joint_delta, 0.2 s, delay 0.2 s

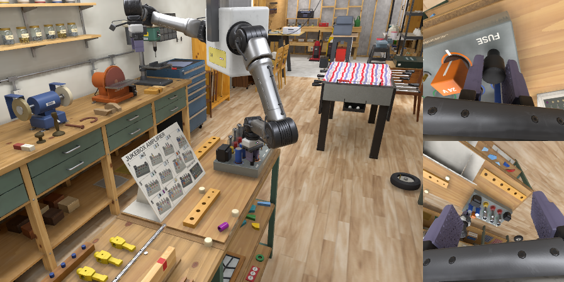R joints 106 45 -87 121 -73 97 -103, 415 -170 627, 0 0 -100, 0 -100 0, 94. L joints -2 40 -100 120 -9 -81 -154, -32 140 113, 0 0 -100, 96 29 0, 28. Torso joints 659. Base. Camera 624 1345 808, -32 -86 -41, -93 36 -2

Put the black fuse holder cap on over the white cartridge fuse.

R499500500501499499500500 L546493443494510500436472 T501 B500500500
